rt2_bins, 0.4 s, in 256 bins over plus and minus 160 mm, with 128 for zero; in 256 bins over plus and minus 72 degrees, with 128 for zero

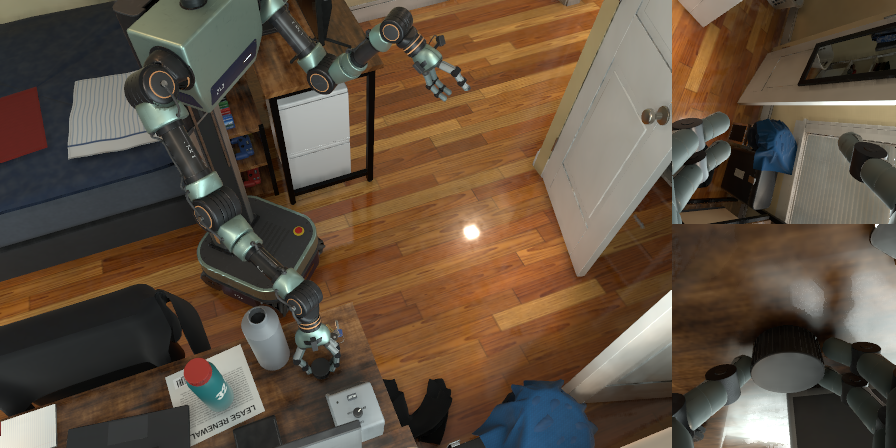R 621 -520 21, 28 -34 -90, 78 63 1, 46, tips 0 -30 145, 12 36 146, -12 31 147. L 686 223 393, 78 -3 -63, 59 -33 74, 79, tips 0 49 145, 12 -47 147, -12 -48 147. Camera 910 -867 1352, -28 48 -83, 90 44 -5

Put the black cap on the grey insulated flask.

0 135 129 159 129 125 127 197 128 133 127 128 126 128 128 122 126 128 128 128 128 128 128 95 128 128 128 128 128 128 128 128 128
